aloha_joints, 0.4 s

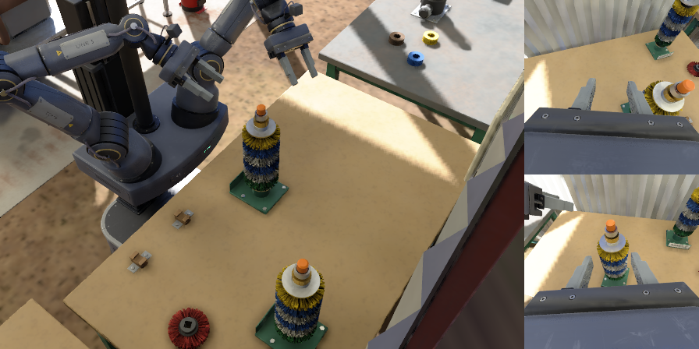R joints -41 -16 23 118 -51 56 -121, 319 -36 1089, 82 25 -52, 29 -96 0, 60. L joints 64 31 118 103 115 -65 33, 470 138 1078, 72 -31 -62, -40 -92 -1, 49. Torso joints 345. Base. Camera 971 -731 1894, -37 52 -77, 81 59 0
[1.110, 0.537, 2.056, 1.794, 1.999, -1.127, 0.571, 0.44, -0.711, -0.271, 0.405, 2.058, -0.886, 0.974, -2.107, 0.54, 0.345, 0.000, 0.000, 0.000]

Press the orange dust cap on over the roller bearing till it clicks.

done
